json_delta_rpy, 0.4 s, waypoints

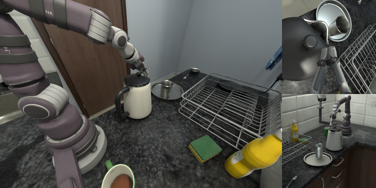R 313 -7 238, 68 17 -71, 72 -31 62, 0. Camera 57 -274 401, 53 60 -60, 75 -66 0

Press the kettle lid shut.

{"arm": {"position": {"x": -0.1, "y": -0.1, "z": 24.9}, "rotation": {"roll": -0.1, "pitch": 0.0, "yaw": 0.0}}}
